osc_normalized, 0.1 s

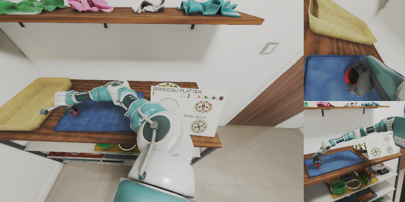R 708 -360 53, 0 -2 -100, 87 -49 1, 29, tips 15 17 124, 15 77 125, 6 44 66, -10 40 58, -21 40 53. Base. Head -76 48. Camera 74 -81 639, 16 -65 -75, -97 -24 0

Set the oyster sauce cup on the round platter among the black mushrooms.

[-0.049, -0.031, 0.105, 0.013, 0.002, -0.027, 0.71, 0.000, 0.000, 0.000, 0.000, 0.000, 0.000, 0.000, 0.006, -0.007, -0.006, 0.004, -0.009, 0.000, 0.000, 0.000, 0.000, 0.000, 0.000, 0.000, 0.000]
